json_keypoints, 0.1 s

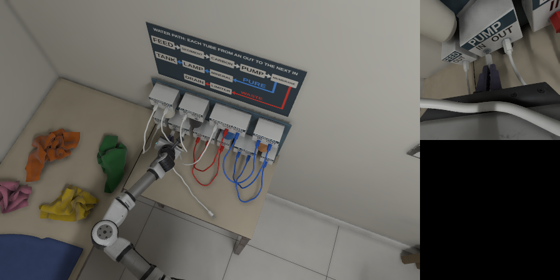R 891 259 82, 75 19 -63, -12 -91 -41, 4. Base. Camera 302 -85 1535, 39 10 -91, 24 -97 -1
{"arm": {"points": [800.5, 236.2, 157.7, 892.2, 269.6, 86.8, 889.4, 247.8, 77.1]}, "base": [0.0, 0.0, 0.000]}

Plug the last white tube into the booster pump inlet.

{"arm": {"points": [812.3, 234.3, 158.1, 903.9, 265.9, 86.6, 901.6, 247.7, 78.4]}, "base": [0.1, 0.0, 0.000]}
